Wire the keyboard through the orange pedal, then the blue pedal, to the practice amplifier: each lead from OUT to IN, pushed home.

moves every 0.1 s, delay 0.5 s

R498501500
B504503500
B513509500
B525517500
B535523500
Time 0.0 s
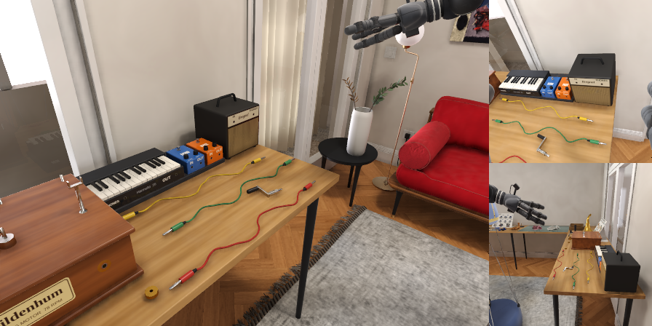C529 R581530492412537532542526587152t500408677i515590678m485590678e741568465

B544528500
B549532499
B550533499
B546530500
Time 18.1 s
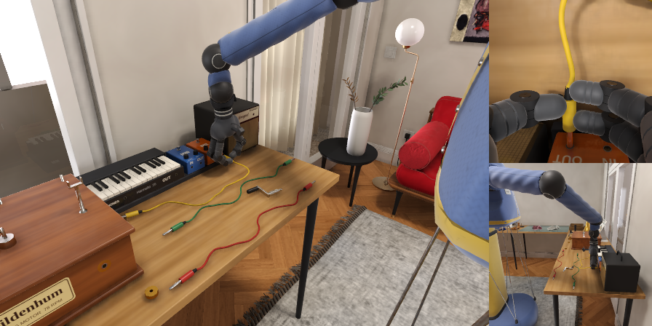C529 R486636501507599511427512433004t500485658i515508661m485514660e574500509

hold
R496500502
R493500505
R492500506500497499500
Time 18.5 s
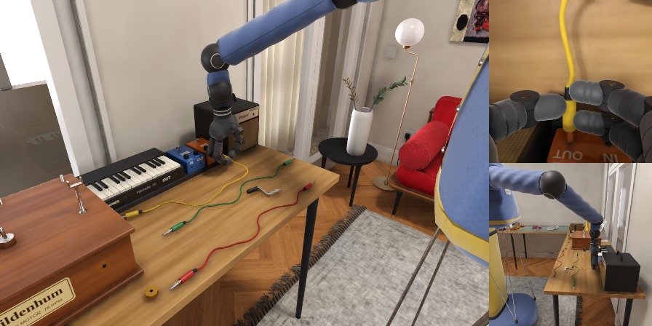C529 R485636502507599511427512433004t500485658i515508661m485514660e573500508

R491500507499495499500
R489500508499496500500
R489500508500498500500
R492500506
hold
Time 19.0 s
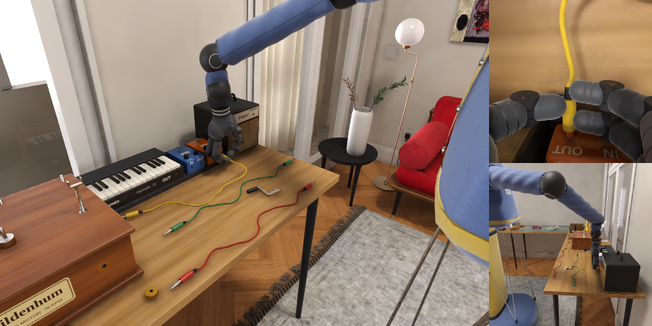C529 R484636503507599511427512433004t500485658i515508661m485514660e572500508

R496500503
R499500500
R500500499
hold
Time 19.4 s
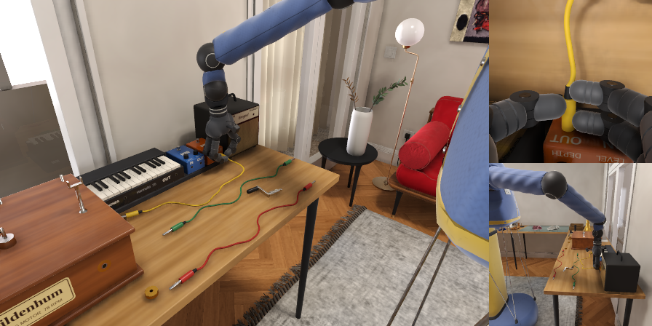C529 R482636505507599511431513429004t500484658i515508661m485513659e570500507

hold
R500500498t500517490i500485490m500487493
Rt500508495i500495495m500495497
R501500498t500496500i500509498m500505500
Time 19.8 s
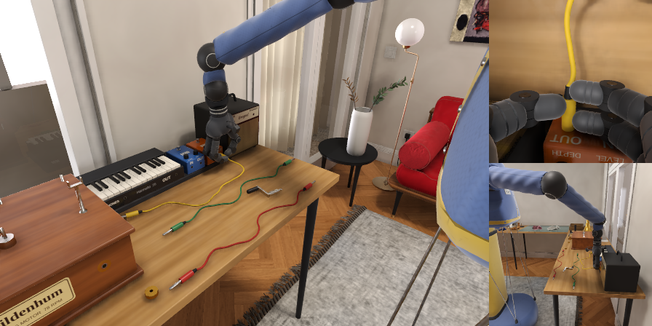C529 R482636505507599511431513429004t500484658i515508661m485513659e570500507

Rt500491502i500513499m500510501
Rt500490502i500514500m500510501
R501498498t500493500i500509500
R503488494501503502500t500498499i500503500m500502500
R507477490502506504500t500501499
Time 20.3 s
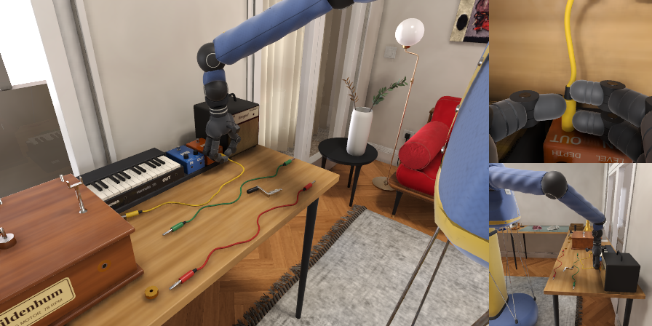C529 R482636505507599511431513429005t500484658i515509661m485513660e571500507

R515472486504510509500
R522472484506513514500
R527478483506514518500e561494519
R528485482505515520500e563498516
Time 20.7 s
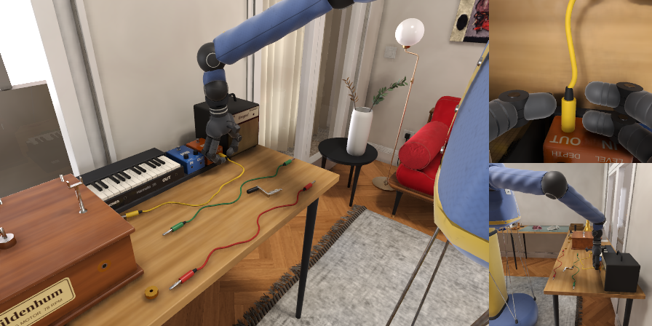C529 R482635504507599511430512429026t500475659i515523660m485523661e571500507

R533490480503518520500e563503512
R538492478501520518500e560506508
R543495475498522515500e555507505
R545497474496523512500
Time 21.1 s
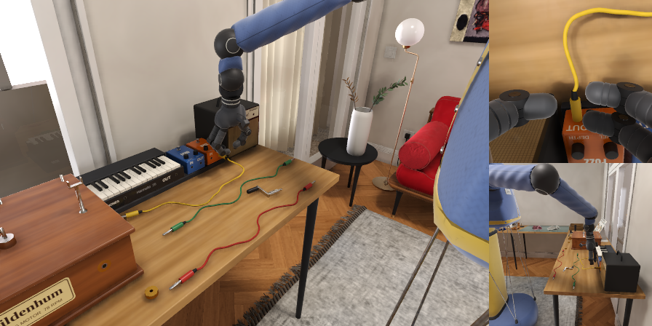C529 R489624499493598518419505442025t500476658i515523660m485523660e586495513

R548500473494525509500
R548500474492525506500
R547502475491525504500e527501499
R545504476490525502500e523498500
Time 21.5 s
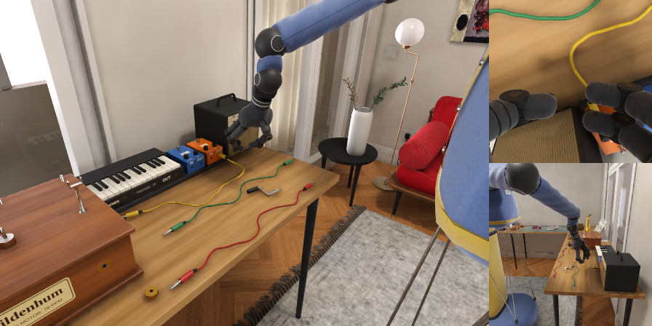C529 R503619491473593526408483465025t500476658i515523660m485523660e610496519

R541505477489524499500e516497500
R538506479488524495500
R532508482486523492500
R526511485486520489500
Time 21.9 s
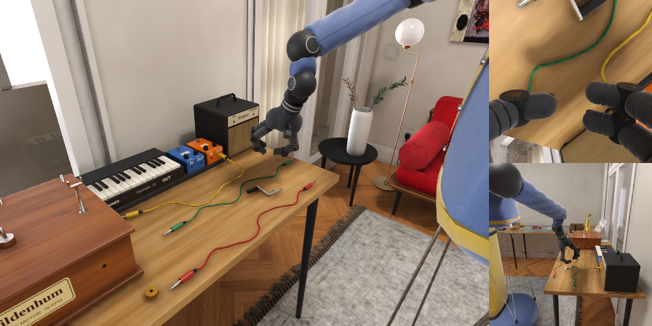C529 R523618481471592527405469502025t500476658i515523660m485523660e627500519

R521516488486519487500
R517519490488516487500
R512521493491511490500
R508520495495506494500
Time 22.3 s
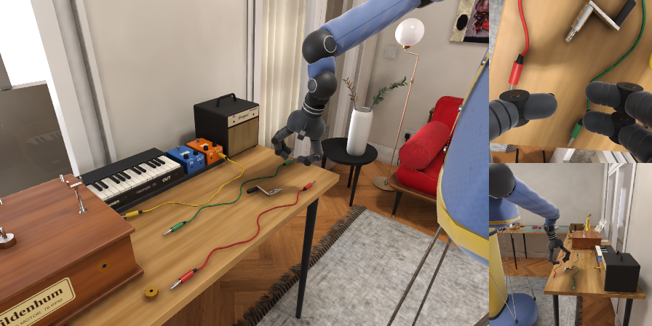C529 R542621471484597519413477544024t500476658i515523660m485523660e634500519

R504512497498503497500
R501504498
Re501495501
hold
